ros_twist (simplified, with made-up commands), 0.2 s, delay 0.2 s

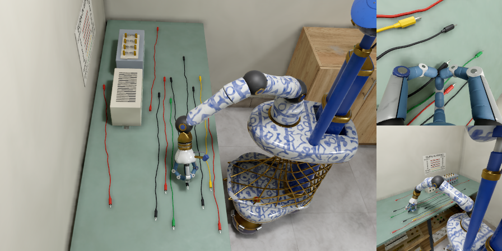R 517 397 40, -12 52 -84, 75 60 26, 6, tips 0 -13 132, 8 5 130, -9 6 131. Base. Camera 564 1251 1397, -2 -65 -76, -100 -5 7

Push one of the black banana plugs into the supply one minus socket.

twist: {linear: {x: 0.002, y: -0.004, z: 0.006}, angular: {x: 0.00, y: 0.00, z: 0.00}}
gripper: {position: 0.002}
thumb: {thumb_x: 0.000, thumb_y: 0.000, thumb_z: 0.000}
index: {index_x: 0.000, index_y: 0.000, index_z: 0.000}
middle: {middle_x: 0.005, middle_y: -0.002, middle_z: -0.002}
cmd_vel: {linear: {x: 0.000, y: 0.000}, angular: {z: 0.00}}
